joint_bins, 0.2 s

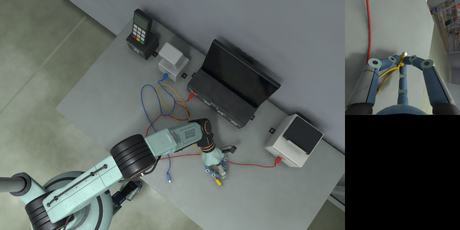R joints 22 55 84 115 -60 17, 445 -405 42, -30 -75 -59, -91 4 41, 9, tips 0 -14 146, 8 5 144, -12 8 146. Torso joints 308. Base. Camera 375 -227 1199, 12 12 -99, 61 -79 -2

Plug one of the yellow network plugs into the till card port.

128 124 129 129 127 125 0 128 128 128 128 128 128 128 128 128 128 128 128 128
